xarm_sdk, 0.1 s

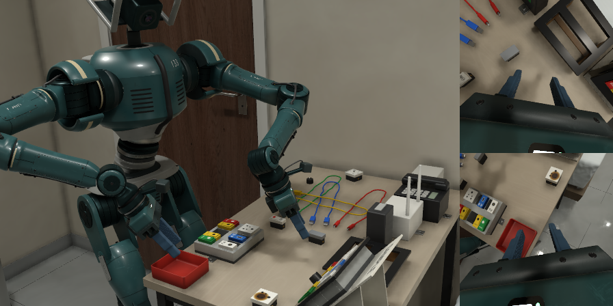R 403 -205 127, 37 44 -82, 76 -65 -1, 50. L 521 108 87, 29 33 -90, 73 -68 -1, 59. Base. Camera 1262 -824 691, -69 65 -32, 70 71 -6
right.set_servo_cartesian([402.6, -205.3, 127.1, -179.4, -35.1, 49.4])
right.set_gripper_position(386)
left.set_servo_cartesian([521.4, 108.0, 87.2, -179.3, -26.1, 46.9])
left.set_gripper_position(455)
base.move(0.0, 0.0, 0.0)

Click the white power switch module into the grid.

right.set_servo_cartesian([402.5, -205.2, 127.0, -179.4, -35.1, 49.4])
left.set_servo_cartesian([531.2, 127.5, 87.4, -179.4, -24.0, 56.5])
base.move(-0.1, 0.0, 0.0)
